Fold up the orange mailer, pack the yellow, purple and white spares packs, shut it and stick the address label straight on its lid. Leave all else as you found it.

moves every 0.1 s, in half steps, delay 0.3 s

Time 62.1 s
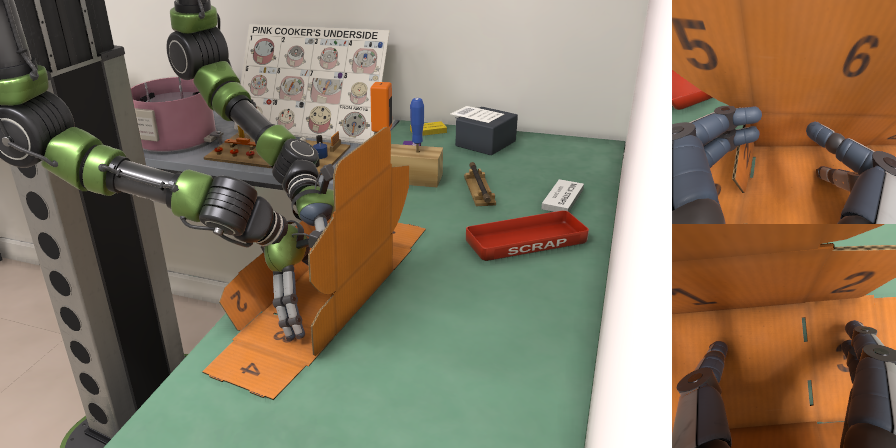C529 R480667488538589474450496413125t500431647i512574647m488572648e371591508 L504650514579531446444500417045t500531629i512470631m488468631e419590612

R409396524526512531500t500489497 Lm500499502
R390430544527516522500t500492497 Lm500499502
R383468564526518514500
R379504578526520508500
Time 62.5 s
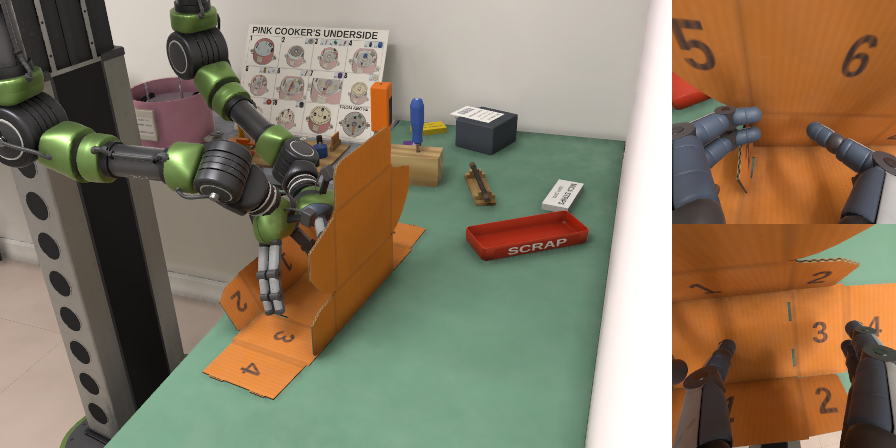C529 R471651489522596482449496414126t500431648i512574647m488573647e367591510 L504650513579531447444500417044t500531629i512470631m488470631e419590612

R396534576526518501500 Lm500499502
R434574560527514492500
R478598540526510484500
R507590521522506484500
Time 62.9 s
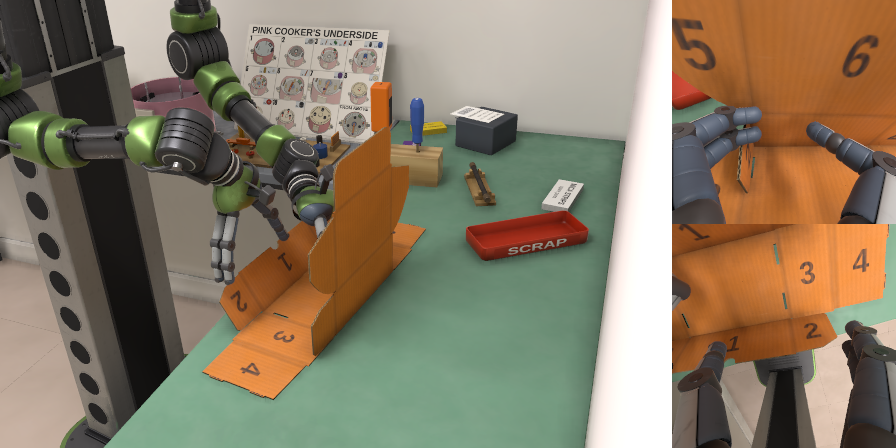C529 R451646499514599496440505420126t500425645i512574647m488573647e349588515 L504650513579531446444500417044t500531629i512470631m488470631e419590612

R524562508515504488500
R534530500
R537508497
R538496495
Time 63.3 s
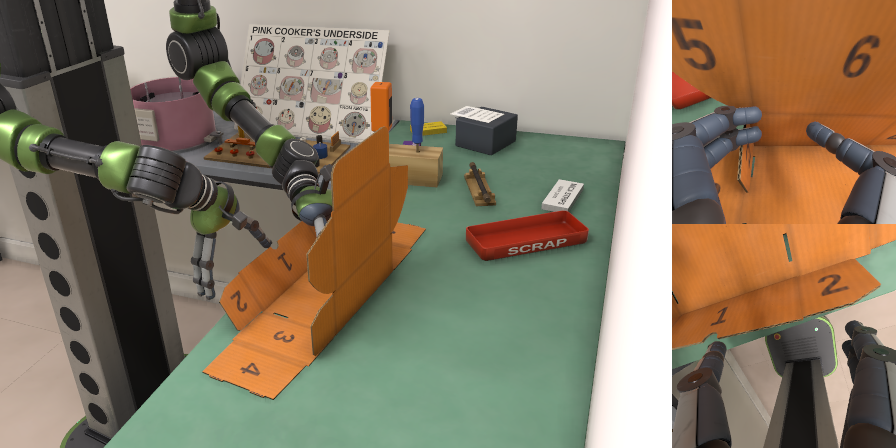C529 R447660507521597509437520425126t500425645i512574647m488573647e347587518 L504650514579531446444500417043t500531629i512470631m488470631e419590612

R538490495
R538490495
R537490495
R526494497
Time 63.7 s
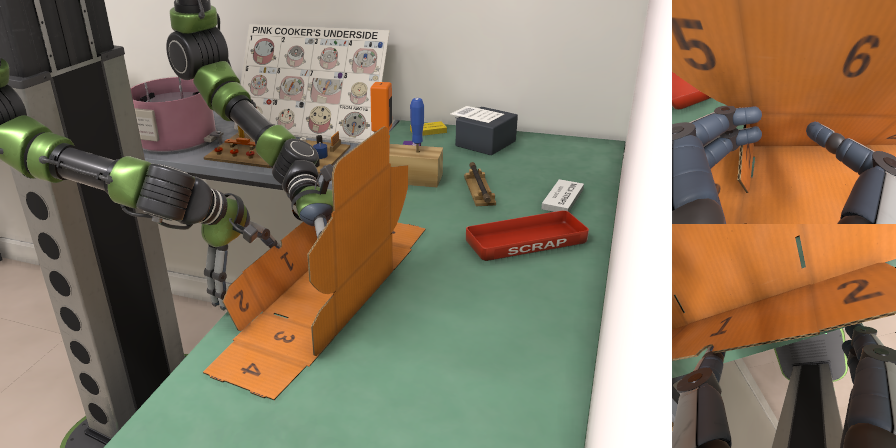C529 R452661506523597510437523426126t500425645i512574647m488573647e351588515 L504650513579531446444500417043t500531629i512470631m488470631e419590612

hold
Lm500498501
hold
hold
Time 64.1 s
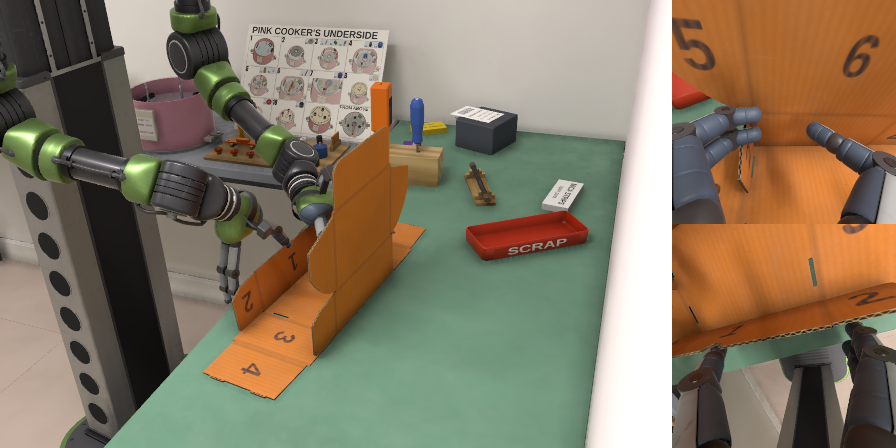C529 R457660506523597510437523426126t500426646i512574647m488573647e355589514 L504650513579531446444500417043t500531629i512470631m488470631e419590612

Lm500498502
hold
R506500498 Lm500498503
R509500497t500498499
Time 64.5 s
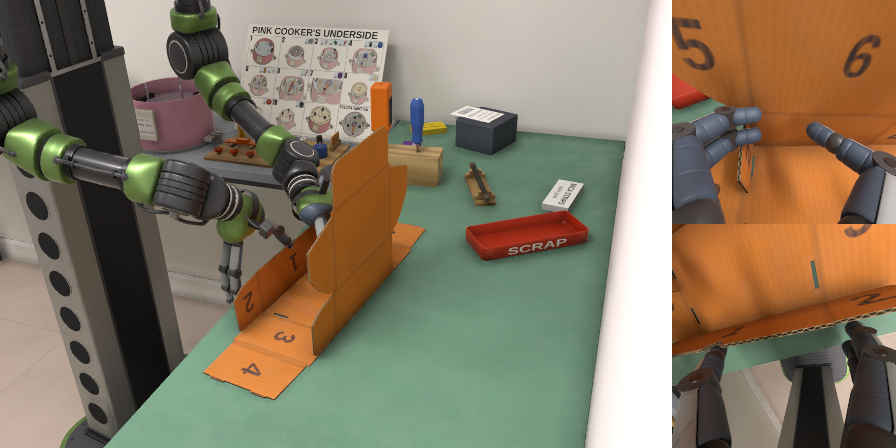C529 R457660506523597510437523426126t500426646i512574647m488573647e355589514 L504650513579531446444500417043t500531629i512470631m488470630e419590612

R511500494 L504516499492500495500
L504518499486496484500
L500522500482494475500
L501526502479494471500
R495494493492496507500 L502526506483496476500m500500502
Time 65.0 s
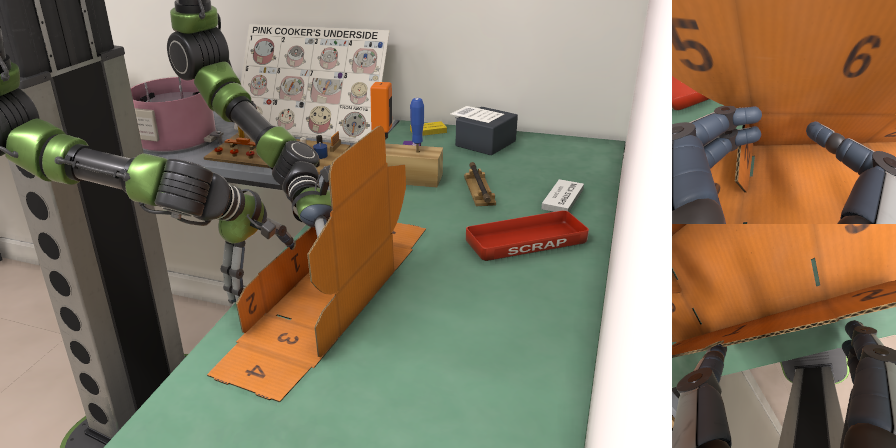C529 R459659505523597510437523426126t500425645i512574647m488573647e356589514 L505650513580526446444500417044t500531629i512470631m488469631e420590611

R485488482478490516500 Lm500502501
R471480461465486526500t500499500
R457476439458484532500
R445484412465488527500 Lm500501501
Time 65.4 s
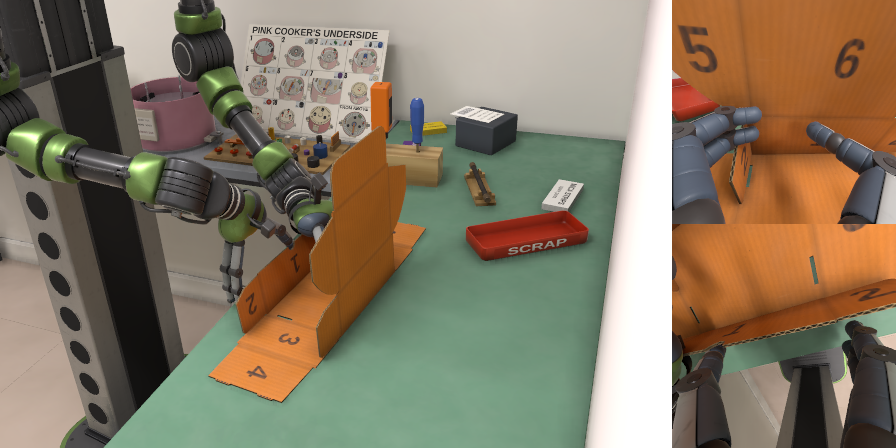C529 R457659504519598507438517423126t500424645i512574647m488573647e356589513 L504650513584511447447503415044t500531629i512470631m488469631e423590608

R438496388479494518500t500501501 Lm500501501
R434512377
R434526375t500501500
R442530391t500501500 Lm500501500
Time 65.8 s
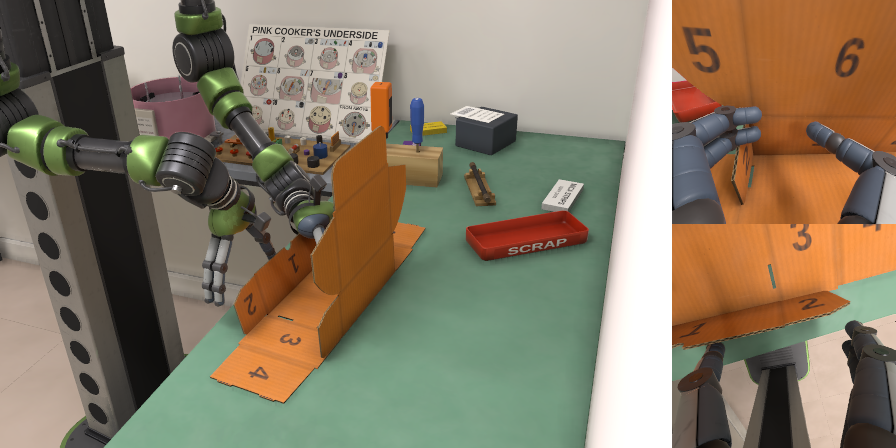C529 R448656491505599488444493418126t500424645i512574647m488574647e356589514 L505650513585510448447503415044t500531629i512470631m488470631e423590608

R456530414
R483524436497496499500
R512514451494492496500
R536508459496492495500
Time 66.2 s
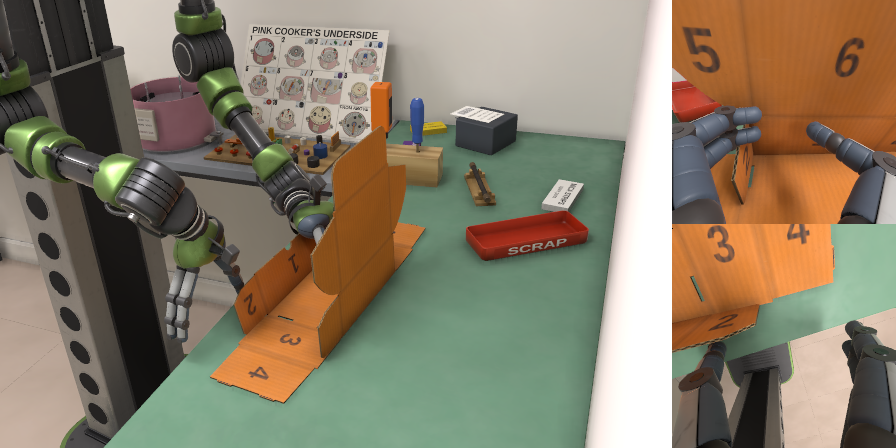C529 R438660472504599487444492418126t500425646i512574647m488574647e360589518 L505650513584510447447503415044t500531629i512470631m488470631e423590608

R552504468501496496500 Lm500501500
R561502476503498497500
R565502487505498496500
R566504500506498498500
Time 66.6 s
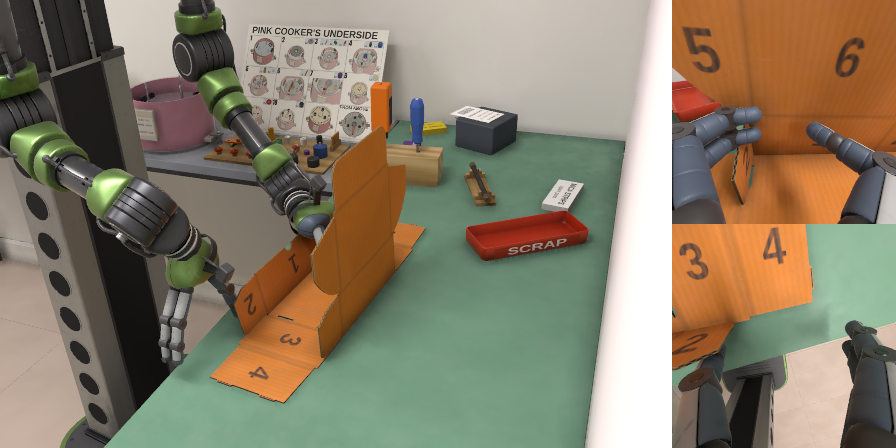C529 R441662465507599486447492416126t500425646i512574647m488574647e365590514 L505650513585510448447503415044t500531629i512470631m488470631e423590608

R565504510509498501500
R563502522508496505500 Lm500502501
R560500531509496507500
R552500543508494510500t500499499
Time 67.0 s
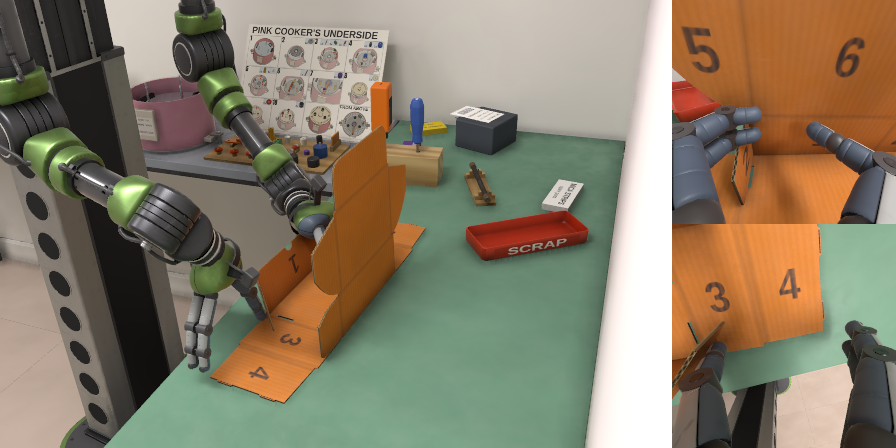C529 R451662464509599489448495415126t500426646i512574647m488573647e372591508 L505650513585510448447503415044t500531629i512470631m488470630e423590608

R542502551509494512500t500498499
R529502557509494514500
R518502562509494514500
R505502560507496512500t500497499
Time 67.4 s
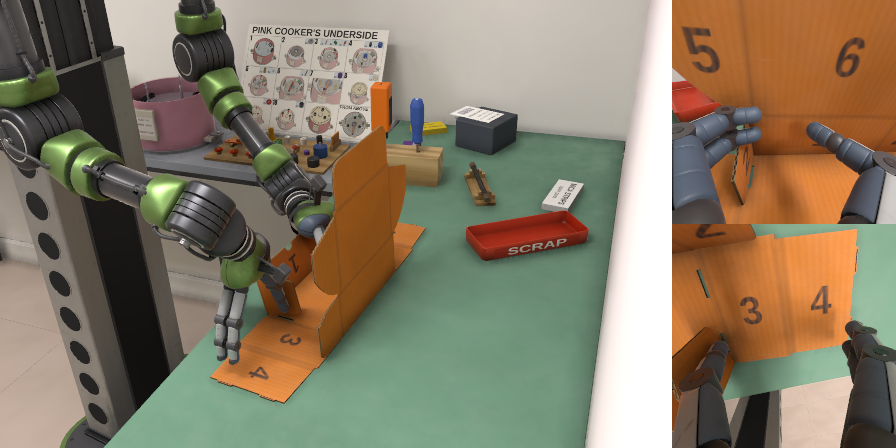C529 R460662470504600494451497413126t500427646i512574647m488573647e379590504 L505650513585510448447503415044t500531629i512470631m488470631e423590608

R493502558
R488502543504498505500t500498499
R492502526
hold
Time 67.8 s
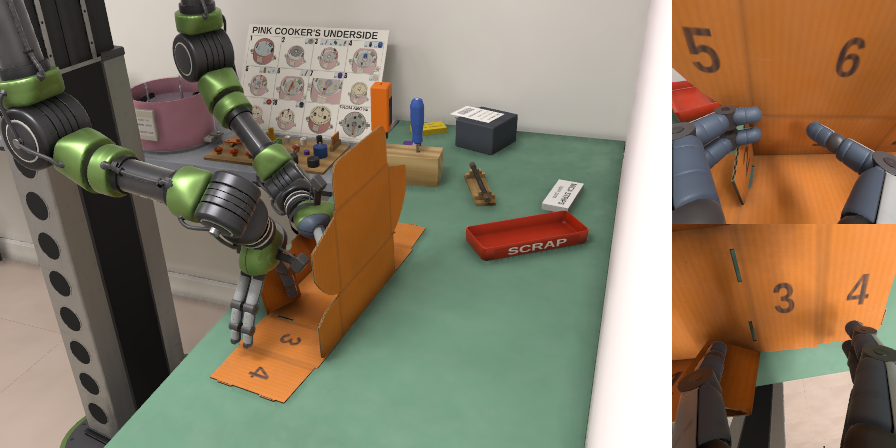C529 R461662480497600498453496412126t500424645i512574647m488574647e380590504 L505650513585510448447503415044t500531629i512470631m488470631e423590609

hold
hold
hold
hold
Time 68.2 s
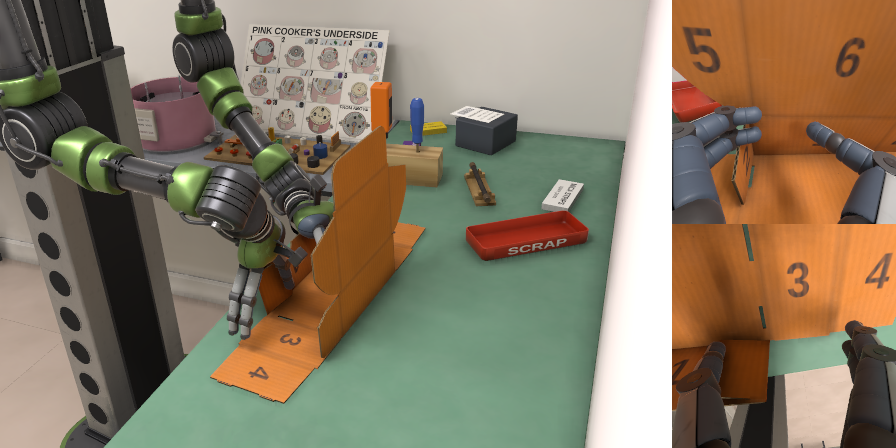C529 R460662484496600499454497411126t500424645i512574647m488574647e378590505 L505650513585510448447503415044t500531629i512470631m488470631e423590608

Rt500501500
R506502498 Lm500501500
hold
R506502498
hold
Rt500500501
hold
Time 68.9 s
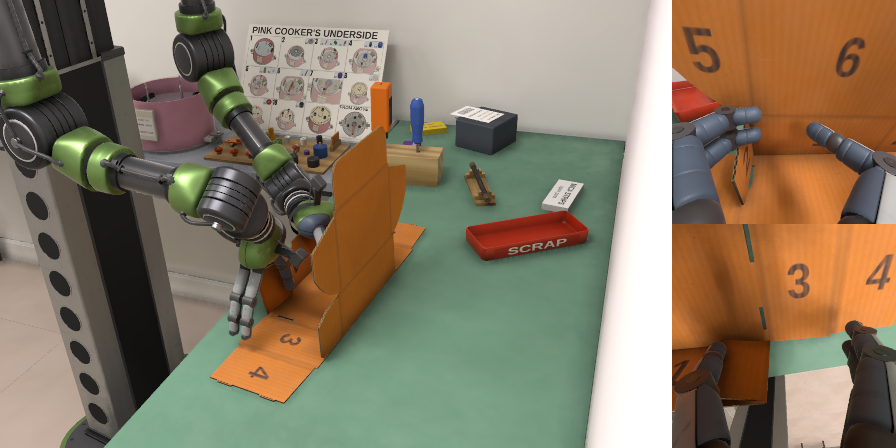C529 R461662484496600499454497411126t500425645i512574647m488574647e379590505 L505650513585510448447503415044t500531629i512470631m488470630e423590608

hold
R515502476497498499500
R523500447496498495500 Lm500501501
R511500407493502486500t500501500
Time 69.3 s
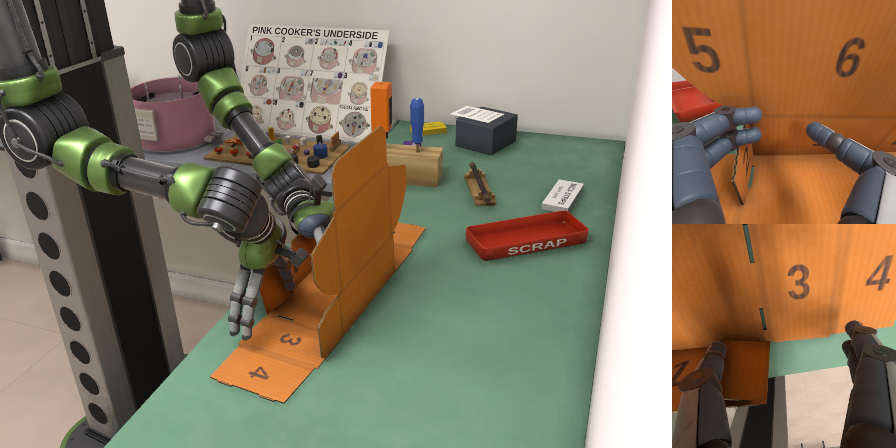C529 R461662484496600499454497411126t500424646i512574647m488574647e379590505 L505650513585510448447503415044t500531629i512470631m488470630e423590608

R482500385489506481500
R429496404486510484500
R384488444485510493500
R358478496487510500500
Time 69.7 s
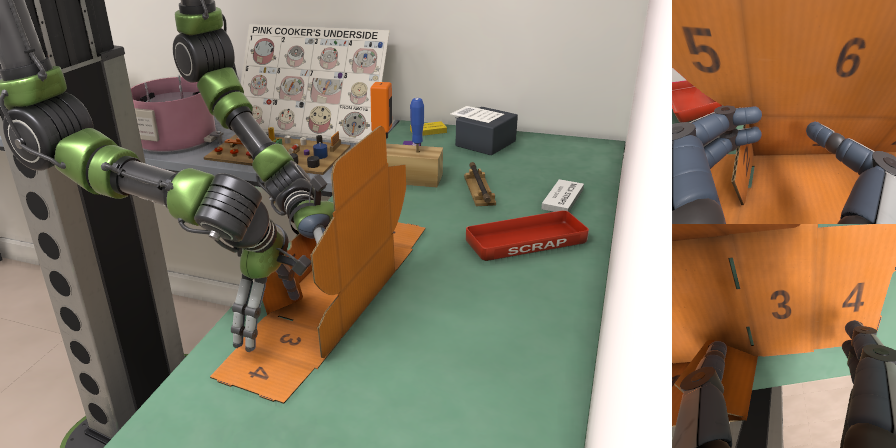C529 R462662471502600496453497412126t500425646i512574647m488574647e381590502 L505650513585510448447503415044t500531629i512470631m488470630e423590609

R362468531489510504500
R394466553
R430468559
R464478543
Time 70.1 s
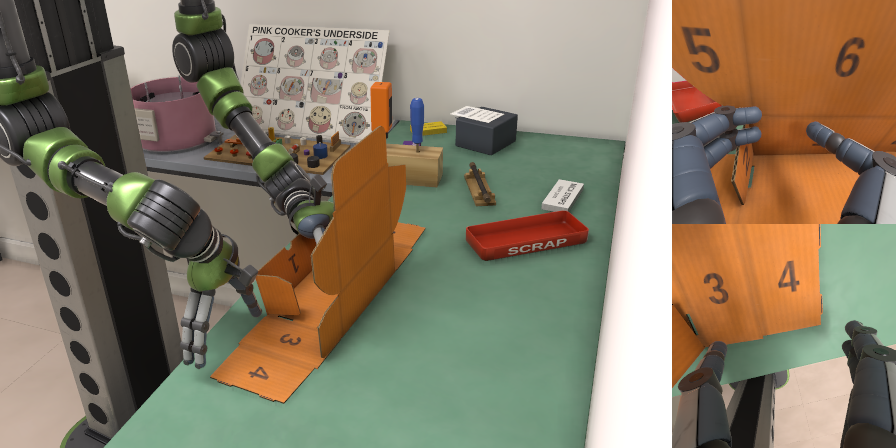C529 R441659466505599488448493415126t500425646i512574647m488574647e366590514 L505650513584510447447503415044t500531629i512470631m488470631e423590608

hold
R498498507 L501524504492502501500
hold
hold
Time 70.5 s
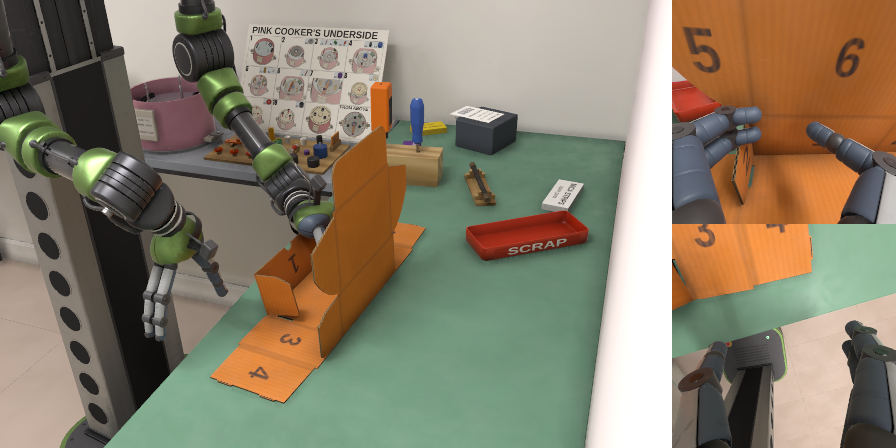C529 R431655474504599486447491416126t500425646i512574647m488574647e356588522 L505650513585510448447503415044t500531629i512470631m488470631e423590608

hold
R516506522507502495500
R532512548514504491500
R553520583522508484500
R570524606529512479500
R575528620532514478500
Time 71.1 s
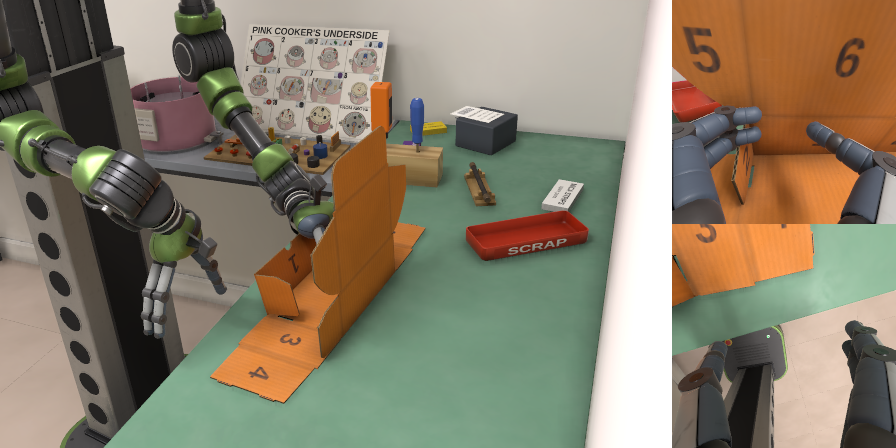C529 R433655476505599488446493416126t500425646i512574647m488574647e355588522 L505650513584510447447503415044t500531629i512470631m488470631e423590608

R576526615532514478500
R567520586525510482500
R560510553517506488500 L501522504492502503500
R554504525 L503520501498504513500m500502500
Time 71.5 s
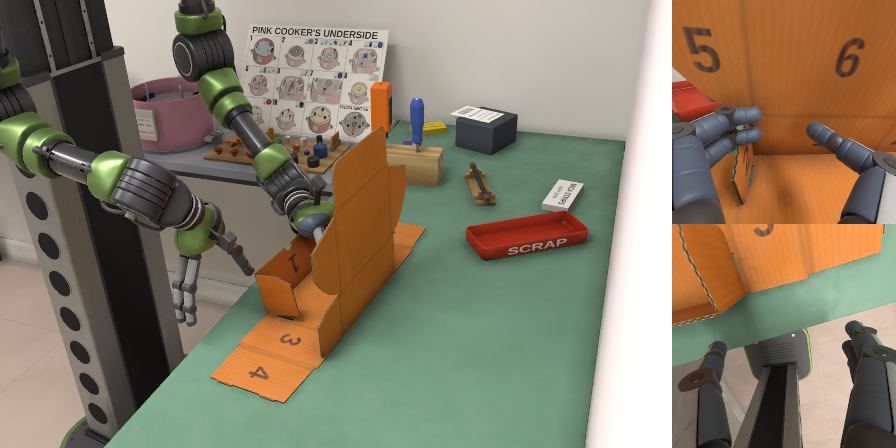C529 R444659493516599503441512420126t500425646i512574647m488573647e352588519 L505650513585510448447503415044t500531629i512470631m488470631e423590608

R550500509 L503516501503506525500
R541498502 L503514501508506533500
R532496501t500499500 L503510503510506535500
R525496499 L503510503507504525500
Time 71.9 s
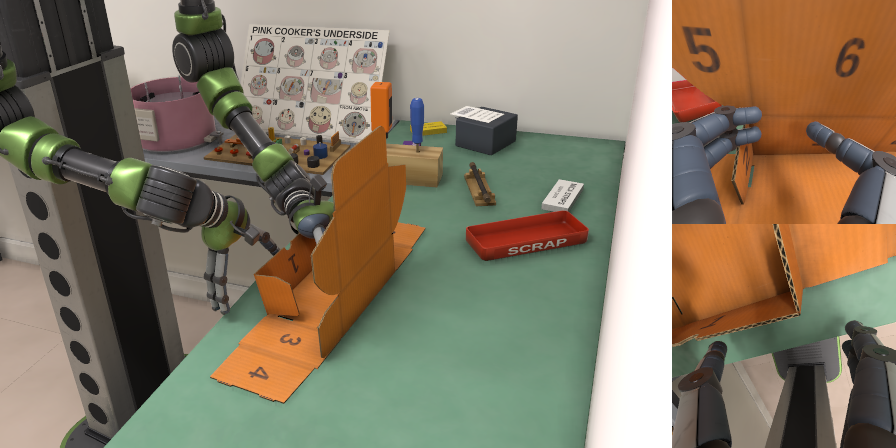C529 R454661502523597511439523424126t500425646i512574647m488574647e355589515 L505650513584513447446503416044t500531629i512470631m488470631e422590609

R521496499
R516498498t500499499
Rt500498499
Rt500498498 Lm500500501
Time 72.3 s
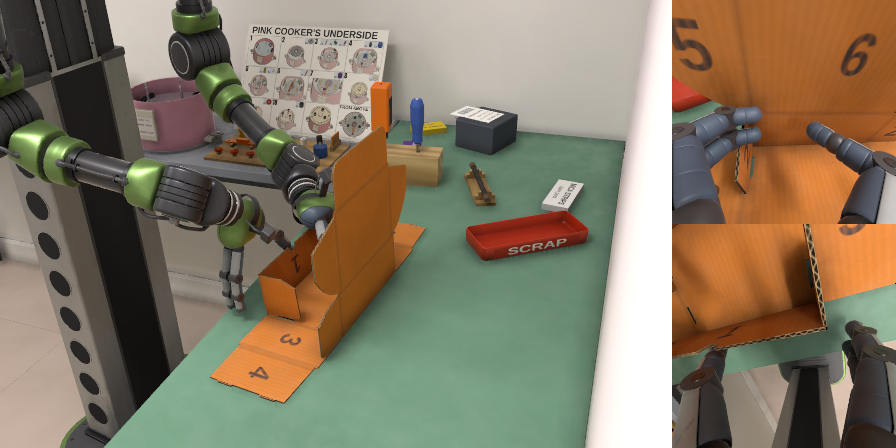C529 R459660503523597511439523424126t500426646i512574647m488574647e358590513 L505650513579529446444500417043t500531629i512470631m488471630e420590611

Rt500497498 L499512503497500503500
hold
hold
R499500496 L499514503491498493500
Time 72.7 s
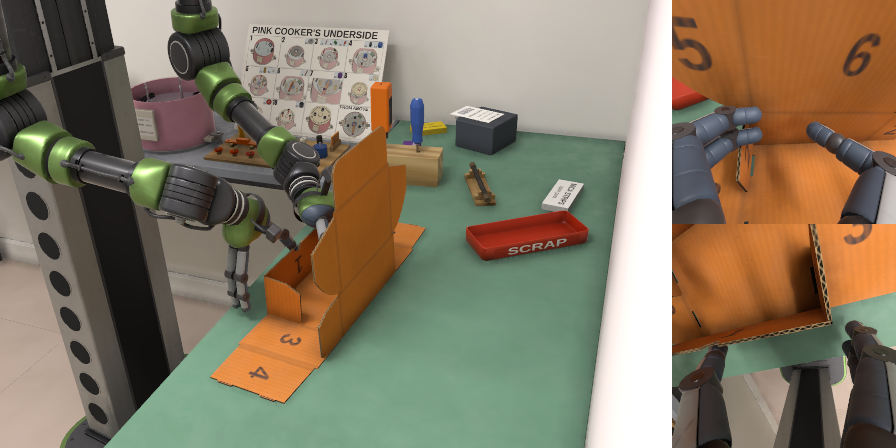C529 R460660503523597511440523424126t500426646i512574647m488574647e359590513 L505650513579530446444500417043t500531629i512470631m488471630e420590611

R497500492 L498518501485494482500m500499501
R495500493 L497522503482494473500
Rt500499500 L498524505481494471500
L501524508484496480500
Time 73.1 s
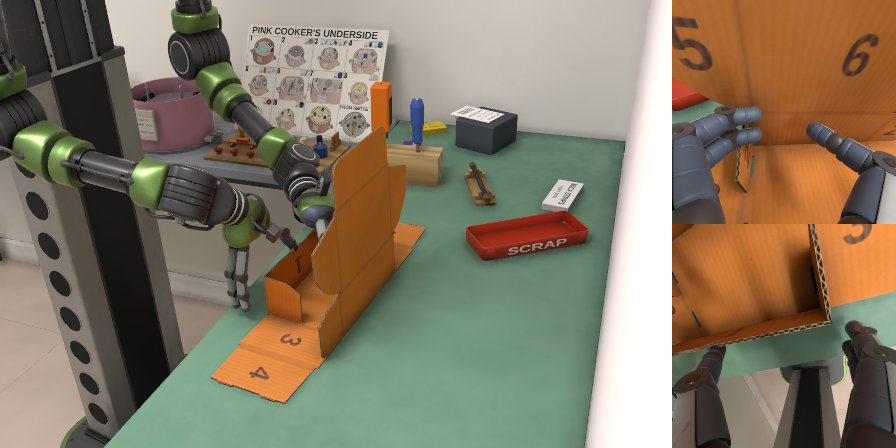C529 R460660502523597511440523424126t500424645i512574647m488574647e359590513 L505650513580525446444500417044t500531629i512470631m488470630e421590611

R501500497499500503500t500500501
R495494491487494511500 Lm500501501
R487486481473490520500t500501501
R474478463461484529500 Lm500500501
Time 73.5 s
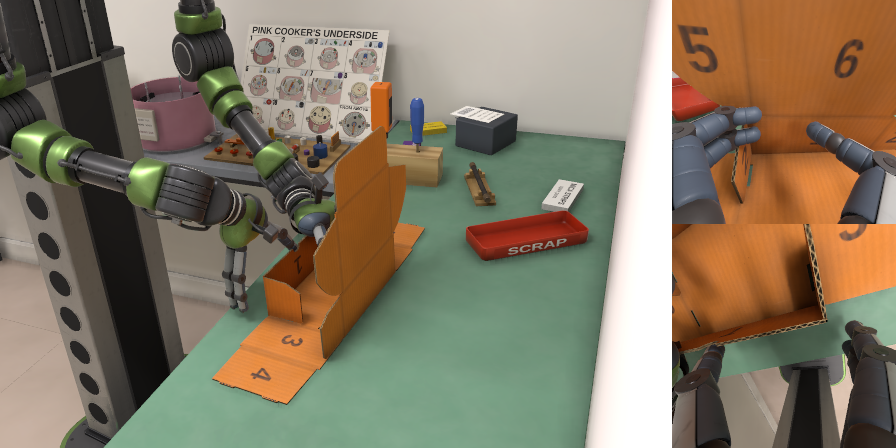C529 R459660502523597511439523424126t500423645i512574647m488574647e359589513 L505650513584513447447501415044t500531629i512470631m488470631e423590609

R460478442458484530500t500501500
R448488410468488524500t500501500
R444502386
R440516375 Lm500499501
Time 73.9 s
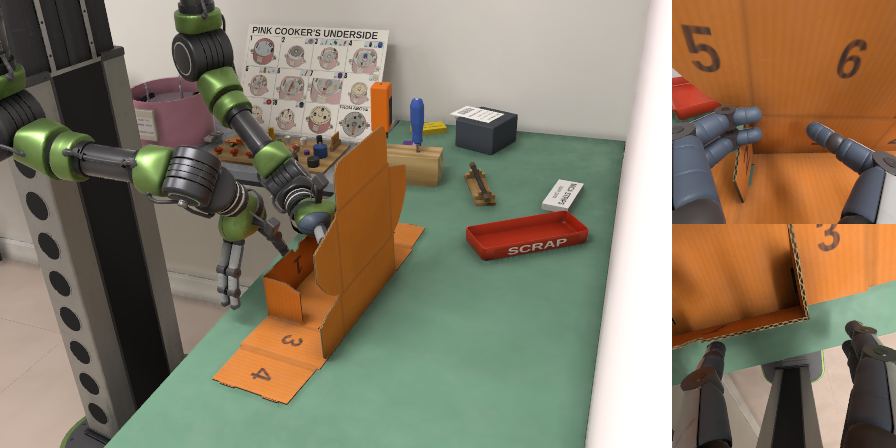C529 R455657496510599494444500417126t500424646i512574647m488574647e359590512 L505650513584513448447501415043t500531629i512470631m488471631e423590609

R442526376
R450530397
R463528420498500501500 Lm500499501
R479520452 Lm500498501
